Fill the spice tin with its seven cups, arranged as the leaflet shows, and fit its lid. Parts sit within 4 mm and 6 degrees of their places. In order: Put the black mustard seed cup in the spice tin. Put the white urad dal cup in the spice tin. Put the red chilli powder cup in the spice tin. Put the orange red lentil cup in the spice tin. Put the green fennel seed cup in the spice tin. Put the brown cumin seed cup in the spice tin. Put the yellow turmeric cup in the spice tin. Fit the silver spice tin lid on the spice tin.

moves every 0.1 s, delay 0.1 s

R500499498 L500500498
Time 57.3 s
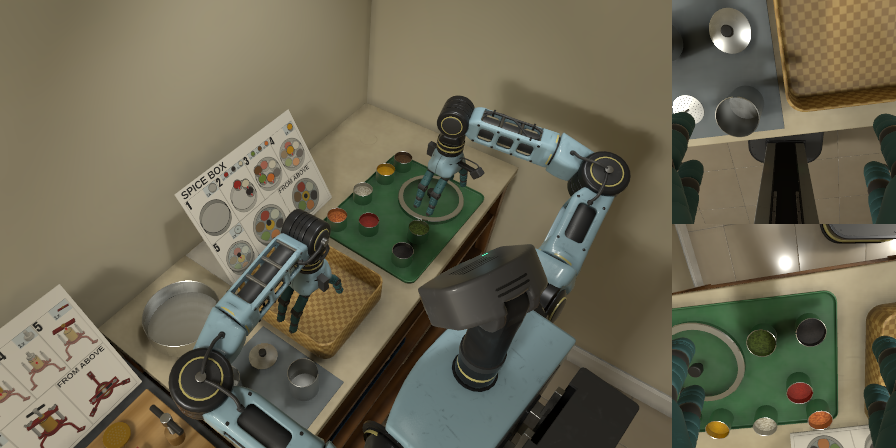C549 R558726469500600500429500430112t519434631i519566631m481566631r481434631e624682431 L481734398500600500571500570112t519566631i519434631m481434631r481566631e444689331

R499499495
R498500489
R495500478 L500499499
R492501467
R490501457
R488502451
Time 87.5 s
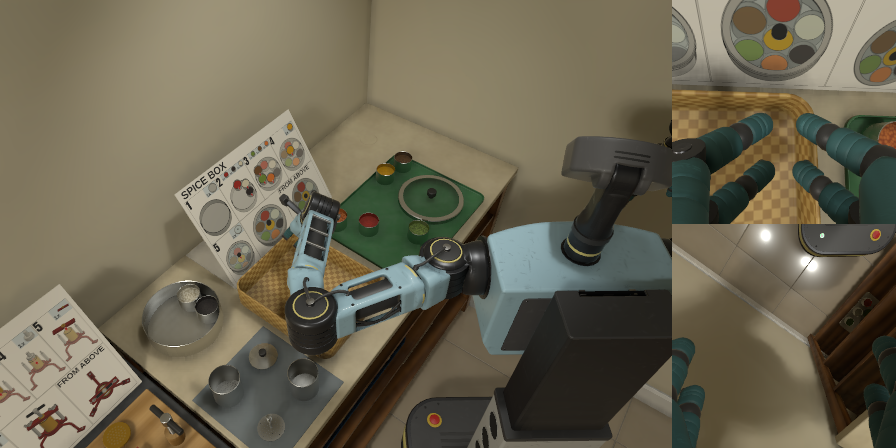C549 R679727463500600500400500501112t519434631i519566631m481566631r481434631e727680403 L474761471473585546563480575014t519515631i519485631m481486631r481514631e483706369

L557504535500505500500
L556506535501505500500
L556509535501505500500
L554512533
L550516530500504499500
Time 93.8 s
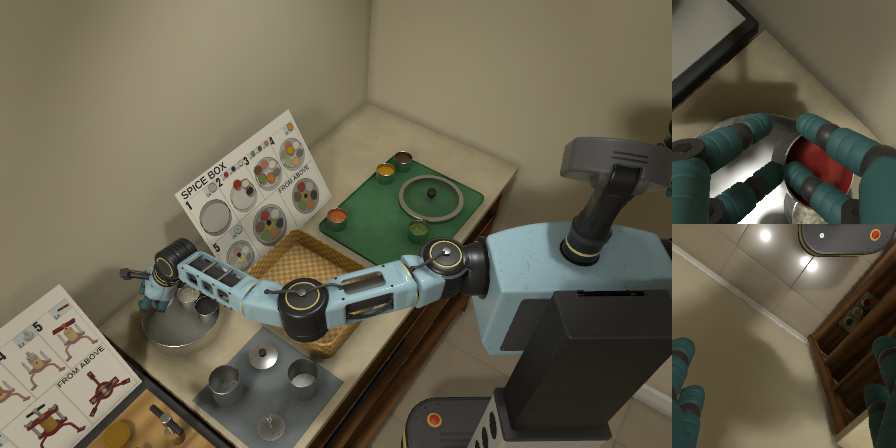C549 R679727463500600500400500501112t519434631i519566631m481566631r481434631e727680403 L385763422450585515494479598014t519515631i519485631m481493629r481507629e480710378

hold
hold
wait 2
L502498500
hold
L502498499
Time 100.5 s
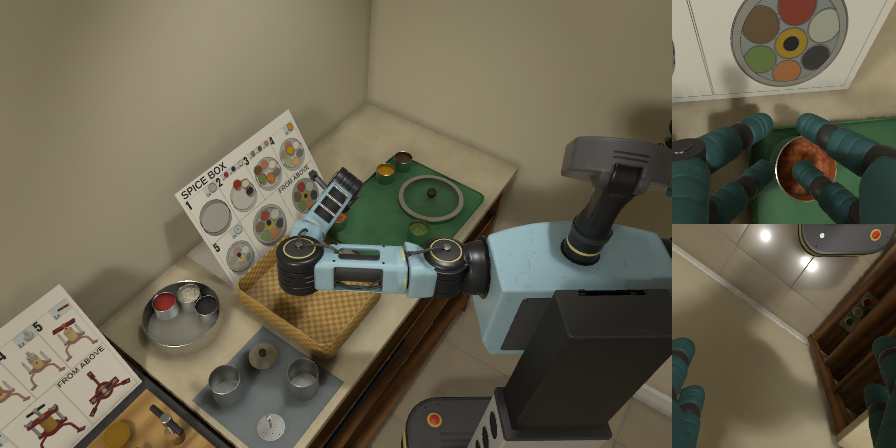C549 R679727463500600500400500501112t519434631i519566631m481566631r481434631e727680403 L488771500477585548570480569014t519515631i519485631m481486631r481514631e477709402

hold
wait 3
L499499499
hold
hold
hold
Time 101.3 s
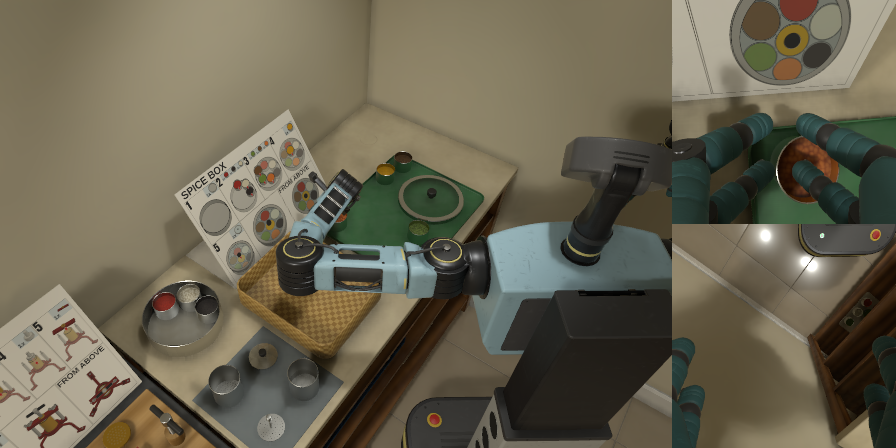C549 R679727463500600500400500501112t519434631i519566631m481566631r481434631e727680403 L488771500478585548570479568014t519515631i519485631m481486631r481514631e477709402

L500507499
L500515499
L501520499
L501518499500501500500
L501512499
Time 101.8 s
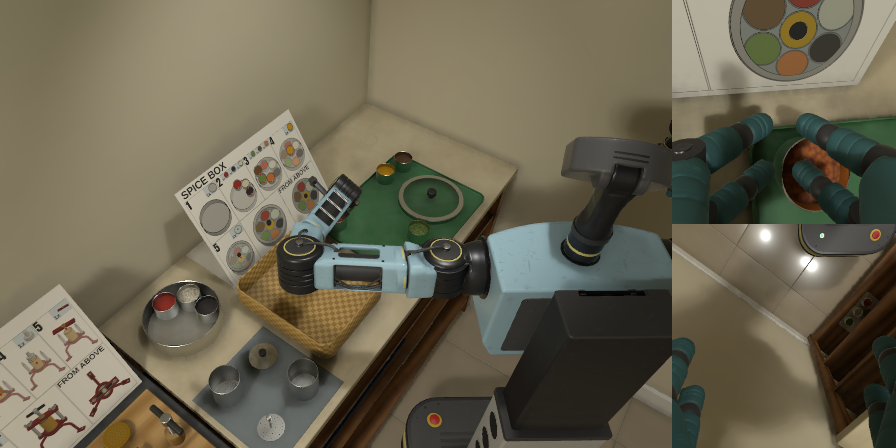C549 R679727463500600500400500501112t519434631i519566631m481566631r481434631e727680403 L488776500478585548570480568014t519515631i519485631m481486631r481514631e477709403

hold
hold
hold
Lm500513495r500501500
Lr500494500
Lm500513494r500487495
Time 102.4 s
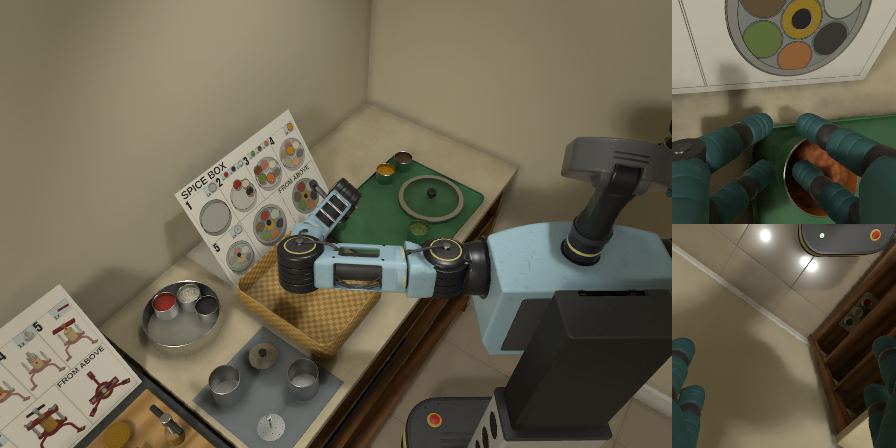C549 R679727463500600500400500501112t519434631i519566631m481566631r481434631e727680403 L488778499478585548570479568014t519515631i519485631m481488630r481514631e477709403

Lm500512494
Lm500512493
Lm500512493
hold
L500499499m500511494
Lr500491496
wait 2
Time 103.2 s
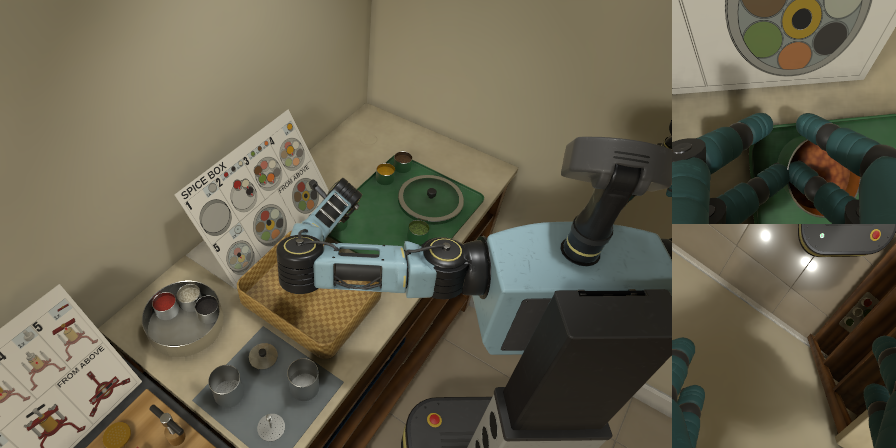C549 R679727463500600500400500501112t519434631i519566631m481566631r481434631e727680403 L488778499478585548571479568014t519515631i519485631m481497627r481510630e477709403

Lm500489504r500507500
Lm500487505r500506499
Lm500487505
Lm500490502r500503500
Lm500498500r500500501
Lm500502500r500499502
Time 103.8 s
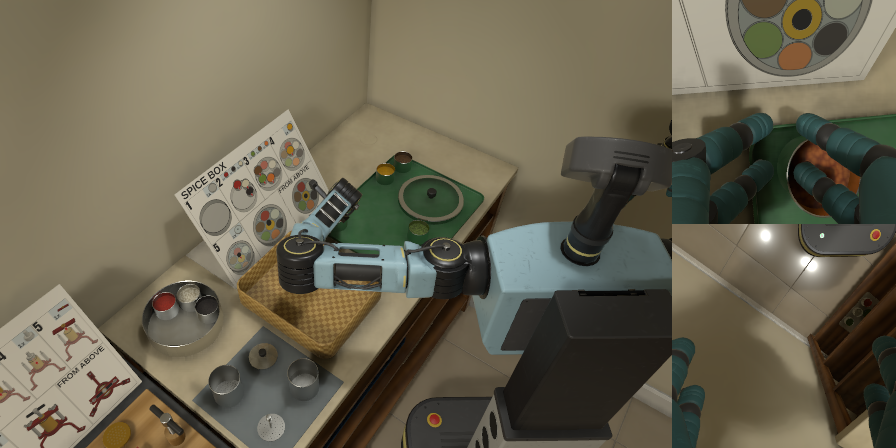C549 R679727463500600500400500501112t519434631i519566631m481566631r481434631e727680403 L488778499478585548570480568014t519515631i519485631m481484631r481515629e477709403

hold
hold
hold
Lm500508499r500492499
Lm500513495r500487495
Lm500513495r500487495
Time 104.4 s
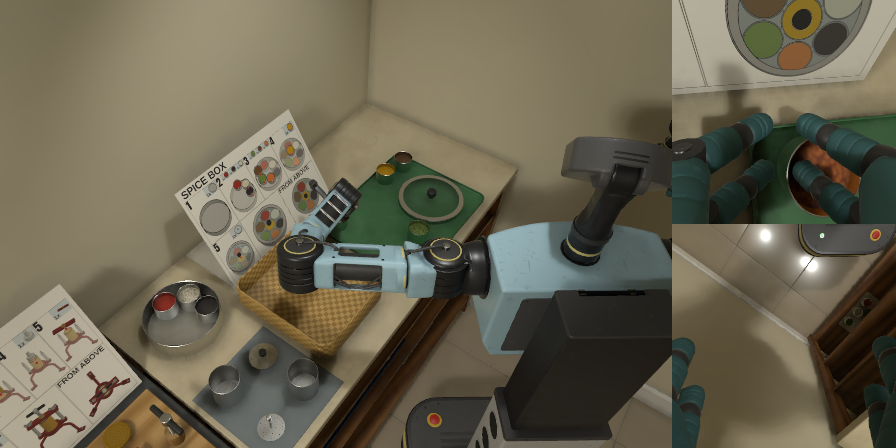C549 R679727463500600500400500501112t519434631i519566631m481566631r481434631e727680403 L488778499478585548571480568014t519515631i519485631m481487631r481513631e477709403

Lm500513494r500487494
Lm500513494r500487494
hold
Lm500512494
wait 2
L500491499
L500481499
L499465498
